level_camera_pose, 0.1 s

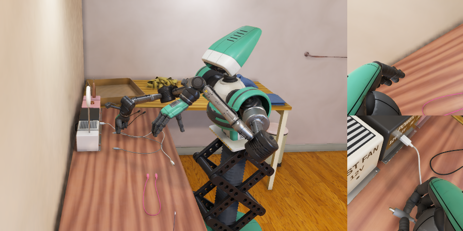R -257 856 1731, -8 96 -26, -29 22 93, 0, tips 18 35 106, 19 56 107, 6 45 62, -10 42 56, -22 42 51. L 18 573 1220, 0 100 0, 94 0 33, 96, tips 15 12 123, 21 -106 124, 4 -106 125, -12 -107 122, -28 -104 102. Base. Camera 893, 3 38 92, 100 -7 0
R436714683492596474471522593000t500500500i500500500m500500500r500500500l500500500 L505643555500600500594500533096t500500500i500500500m500500500r500500500l500500500 B500500500

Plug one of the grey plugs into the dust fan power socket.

R435716684490596472481526595000t501508497i501492496m500499501l501499500
